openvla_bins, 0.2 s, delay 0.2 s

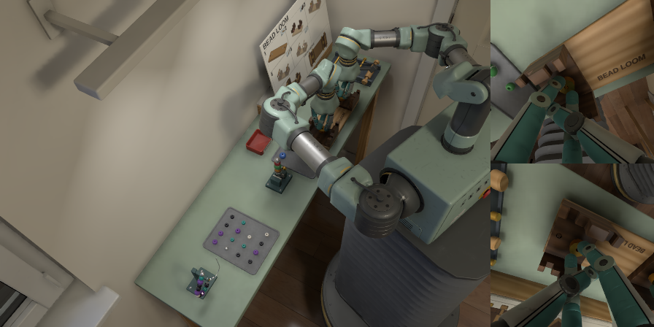R 363 -265 1628, 11 55 83, -59 71 -39, 28, tips 0 34 129, 10 11 154, -16 7 155. L 276 -143 1560, 11 55 83, 54 -73 42, 30, tips 0 -34 130, 13 -12 155, -15 -9 156. Base. Camera 1309, -11 -55 -83

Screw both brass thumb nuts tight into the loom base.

125 126 129 119 85 63 53 128 128 128 131 127 129 127 127 128 125 126 128 119 86 65 55 128 128 128 130 126 128 128 128 128 128 128 128
